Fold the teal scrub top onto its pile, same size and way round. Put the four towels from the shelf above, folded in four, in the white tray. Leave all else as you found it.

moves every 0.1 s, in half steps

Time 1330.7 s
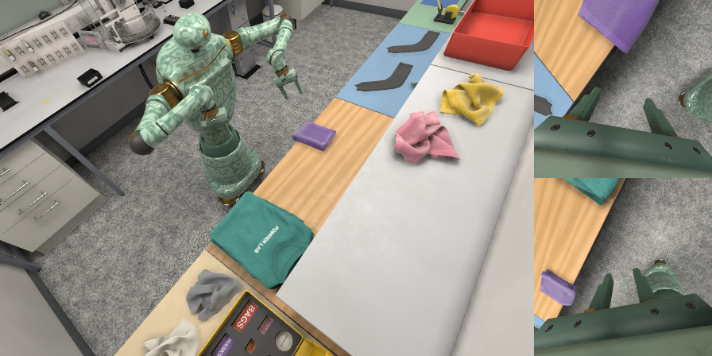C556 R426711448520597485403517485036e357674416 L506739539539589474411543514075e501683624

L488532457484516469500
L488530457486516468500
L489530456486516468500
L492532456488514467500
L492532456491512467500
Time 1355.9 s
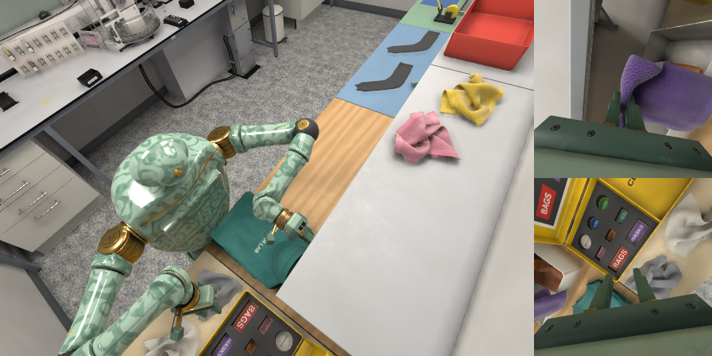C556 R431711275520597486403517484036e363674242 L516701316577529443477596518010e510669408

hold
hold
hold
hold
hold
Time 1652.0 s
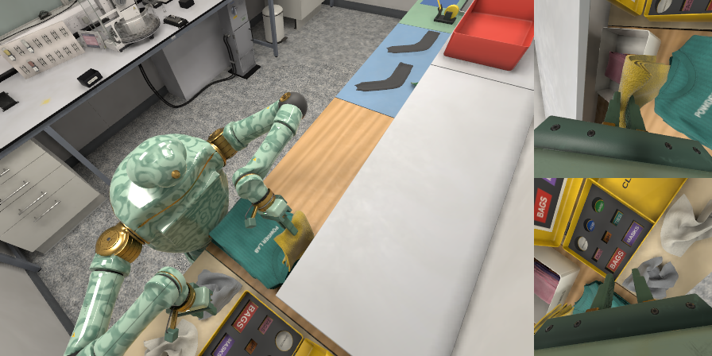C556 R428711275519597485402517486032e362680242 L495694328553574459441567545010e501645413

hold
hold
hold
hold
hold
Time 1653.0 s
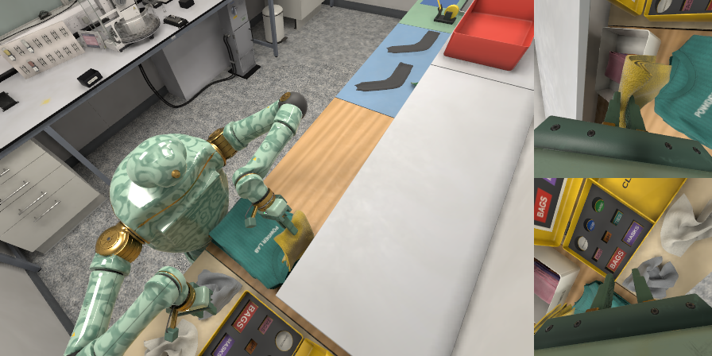C556 R428711275519597485402517486032e362680242 L495694328553574459441567545010e501645413

hold
hold
hold
hold
hold
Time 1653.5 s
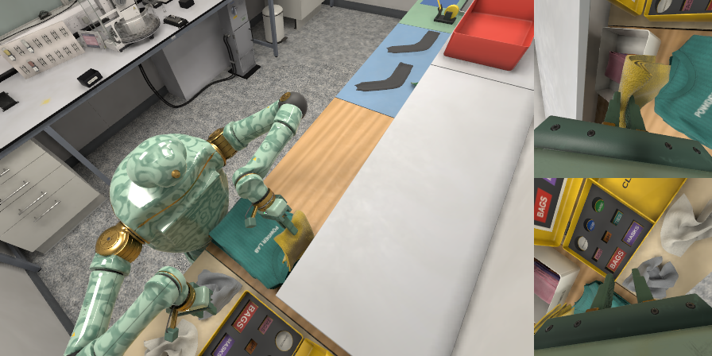C556 R428711275519597485402517486032e362680242 L495694328553574459441567545010e501645413

hold
hold
hold
hold
hold
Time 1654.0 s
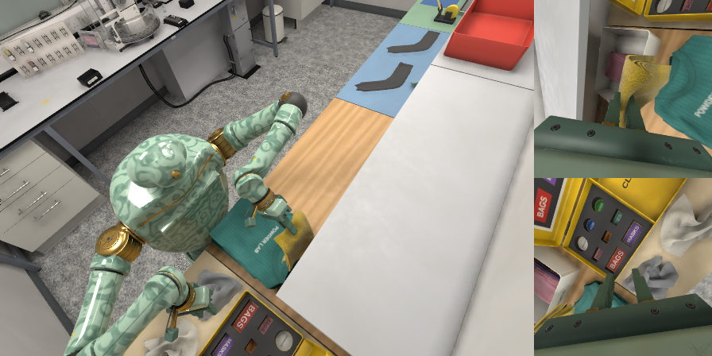C556 R428711275519597485402517486032e362680242 L495694328553574459441567545010e501645413

L516500495492500489500
L534502489482498476500
L543502488478498471500
L542500486477498470500
L538502484477500470500
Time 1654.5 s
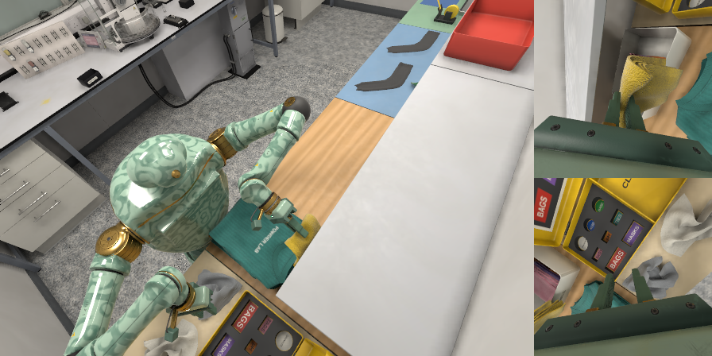C556 R428711275519597485402517486032e362680242 L504695325568554450457584533010e503649413

L534502482477500470500
L530502480476500471500
L527504480476500471500
L527504480477500470500
L527502480477500470500
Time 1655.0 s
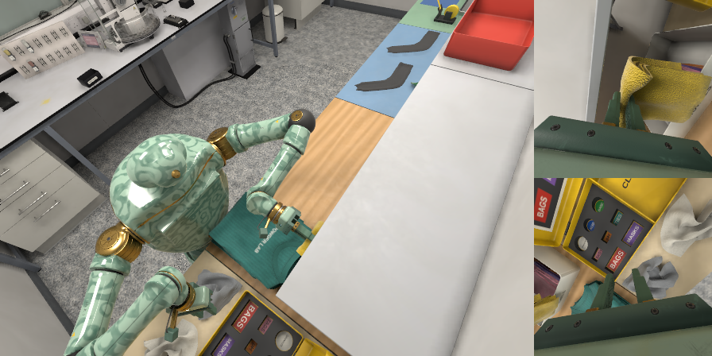C556 R428711275519597485402517486032e362680242 L512696320577527443478596516010e507659408

L526502478477500470500
L526502478477502470500e506538475
L529498478477502470500e504536475
L530494477477500470500e502534473
L530494477477500470500
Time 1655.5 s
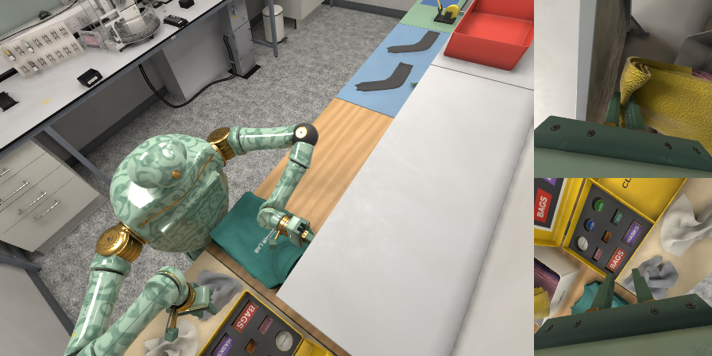C556 R428711275519597485402517486032e362680242 L520697314580493440505600496010e509669402

L532494476478500471500
L535496474481502474500
L537496473483502478500
L522496483490500487500
Le497500490
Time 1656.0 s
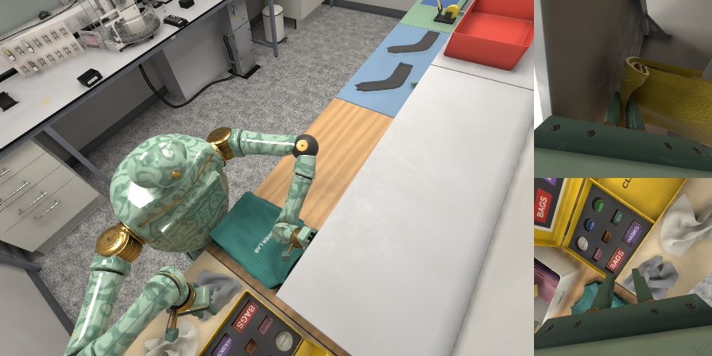C556 R428711275519597485402517486032e362680242 L528696307576468443526595481010e509676396

hold
L498498501
L500500500499500498500
hold
hold
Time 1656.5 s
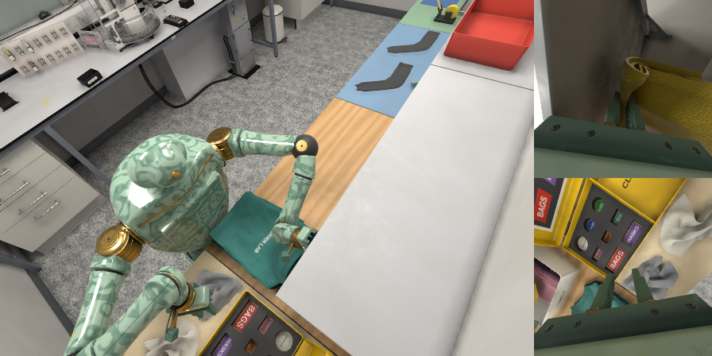C556 R428711275519597485402517486032e362680242 L528696307576467443526595480010e509676395

hold
hold
hold
hold
hold
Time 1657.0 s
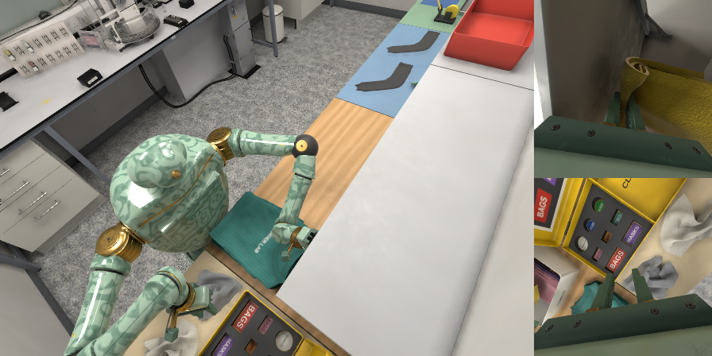C556 R428711275519597485402517486032e362680242 L528696307576468443526595480010e509676395

hold
hold
hold
hold
hold
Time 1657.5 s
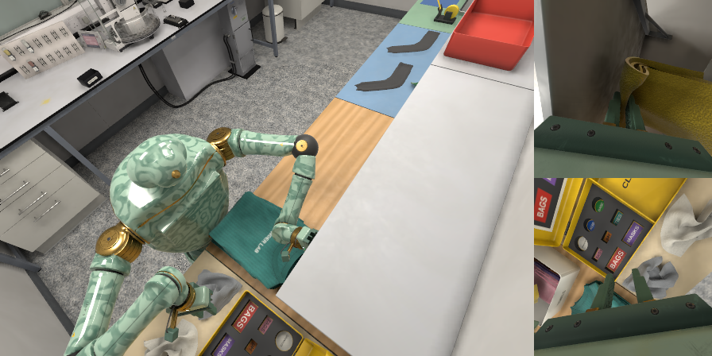C556 R428711275519597485402517486032e362680242 L528696307576468443526595480010e509676395

hold
hold
hold
hold
hold
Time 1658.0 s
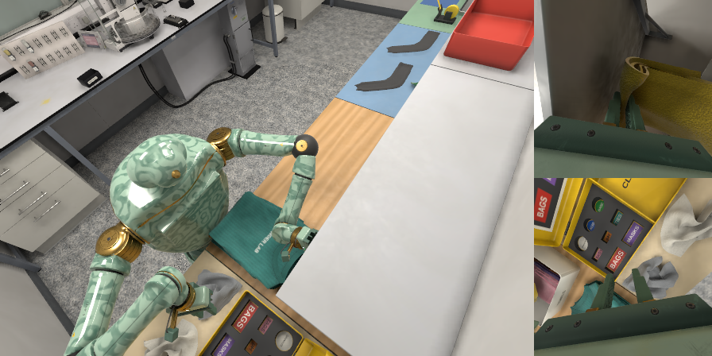C556 R428711275519597485402517486032e362680242 L528696307576468443526595480010e509676395

hold
hold
hold
hold
hold
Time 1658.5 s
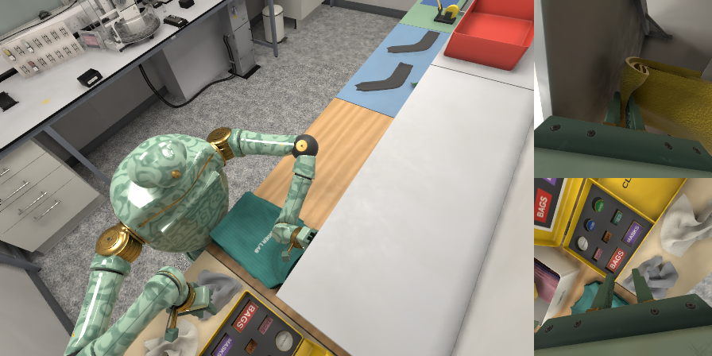C556 R428711275519597485402517486032e362680242 L528696307576468443526595480010e509676395

hold
hold
hold
hold
hold
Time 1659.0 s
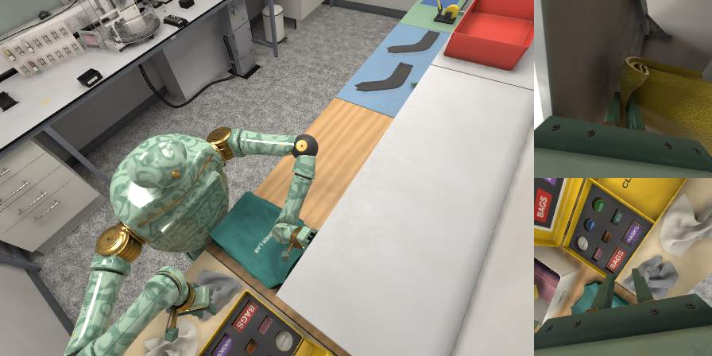C556 R428711275519597485402517486032e362680242 L528696307576468443526595480010e509676395

hold
hold
hold
hold
hold
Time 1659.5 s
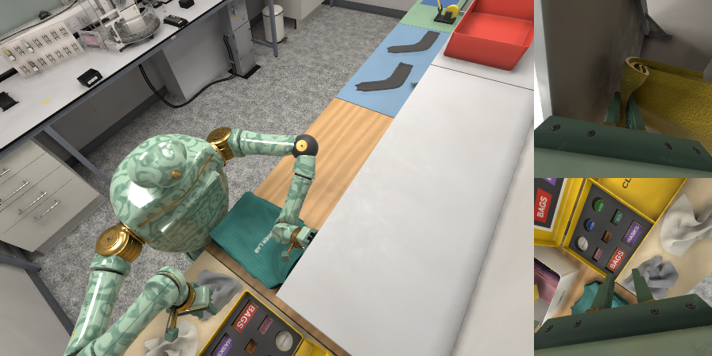C556 R428711275519597485402517486032e362680242 L528696307576468443526595480010e509676395

hold
hold
hold
hold
hold
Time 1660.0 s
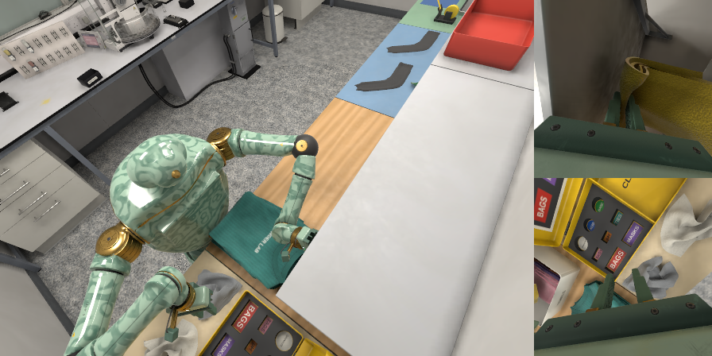C556 R428711275519597485402517486032e362680242 L528696307576468443526595480010e509676395

hold
hold
hold
hold
hold
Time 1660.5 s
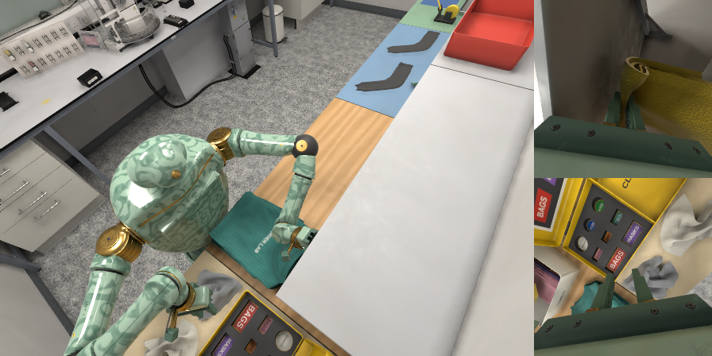C556 R428711275519597485402517486032e362680242 L528696307576468443526595480010e509676395

hold
hold
hold
hold
hold
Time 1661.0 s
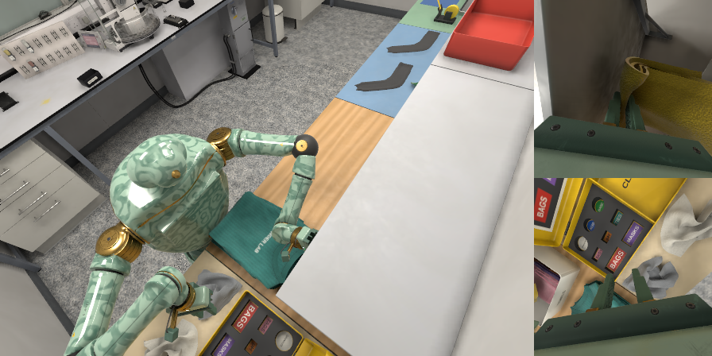C556 R428711275519597485402517486032e362680242 L528696307576468443526595480010e509676395

hold
hold
hold
hold
L487504512510500513500
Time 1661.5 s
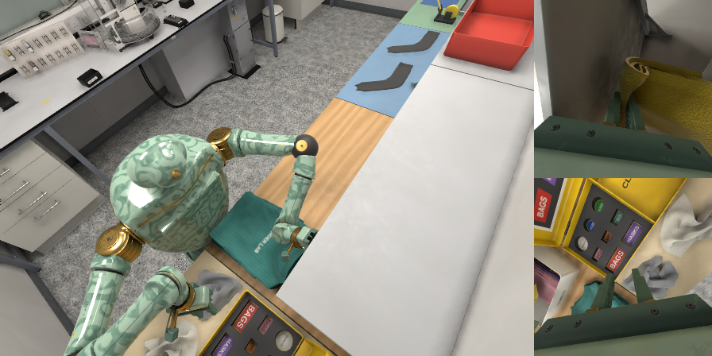C556 R428711275519597485402517486032e362680242 L528696307576469443525595481010e509676395

L476510521519500526500
L468512524523500530500e502464529
L470516523524500532500e498462524
L474514519524500532500e497462522
L478514517524500532500e496464521
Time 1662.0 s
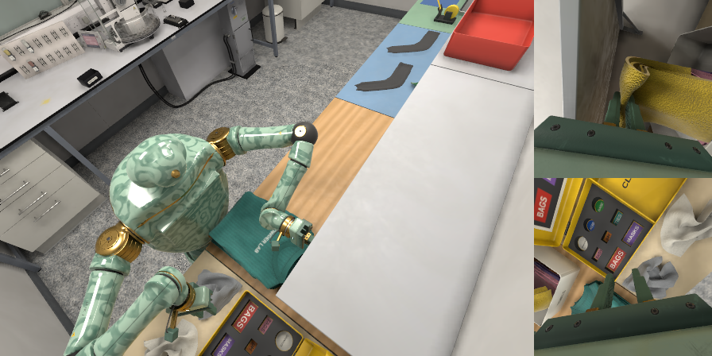C556 R428711275519597485402517486032e362680242 L521700313580503440498600502010e509667402

L479514516524500532500e493464518
L482514513524500532500
L489518508525498534500
L494518505523498530500
L497512502514500519500
